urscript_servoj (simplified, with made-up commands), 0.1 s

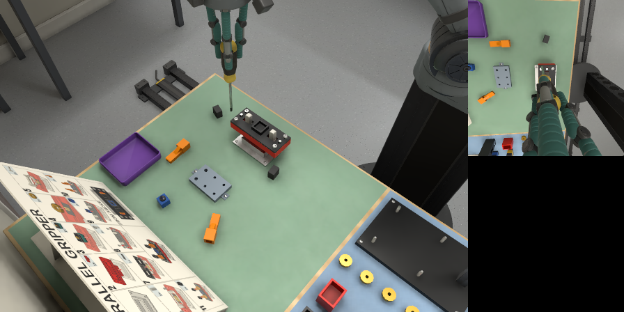R joints 5 60 31 79 -23 82 -41, 395 -383 254, 1 0 -100, -73 -68 -1, 31. Torso joints 754. Base. Camera 840 80 809, -40 -41 -82, -69 73 -3
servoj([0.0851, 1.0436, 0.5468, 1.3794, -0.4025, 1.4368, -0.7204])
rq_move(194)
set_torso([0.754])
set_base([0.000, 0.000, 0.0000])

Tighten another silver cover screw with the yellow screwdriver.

servoj([0.0827, 1.0440, 0.5464, 1.3801, -0.4043, 1.4364, -0.7175])
rq_move(211)
set_base([0.000, 0.000, -0.0001])
